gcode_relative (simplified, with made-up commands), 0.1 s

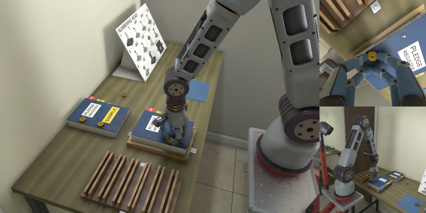R 635 10 81, -3 -6 -100, 83 -56 1, 18, tips 18 -17 146, 18 17 147, -18 5 142, -18 -7 143. Base. Camera 548 630 747, 18 -74 -65, -96 -27 5

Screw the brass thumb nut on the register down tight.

G91 G1 X-2.1 Y2.1 Z0.0 A0.0 B0.0 C-12.3 S4.0
